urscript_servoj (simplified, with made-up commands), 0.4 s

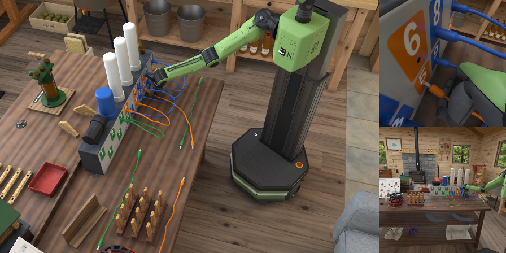R joints 35 31 47 -87 142, 529 -548 808, 45 -16 -88, -82 -46 -34, 0, tips 18 37 106, 19 54 108, 6 46 63, -10 44 55. Torso joints 726. Base. Camera 1453 683 2345, -46 -46 -76, -71 71 0
servoj([0.6168, 0.5459, 0.8275, -1.5140, 2.4716])
rq_move(255)
set_thumb([0.018, 0.037, 0.106])
set_index([0.019, 0.054, 0.108])
set_middle([0.006, 0.046, 0.063])
set_ring([-0.010, 0.044, 0.055])
set_torso([0.726])
set_base([0.000, 0.000, 0.0000])

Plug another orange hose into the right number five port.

servoj([0.5990, 0.5592, 0.8953, -1.5722, 2.4669])
set_thumb([0.019, 0.049, 0.100])
set_index([0.021, 0.042, 0.101])
set_base([0.000, 0.000, 0.0002])
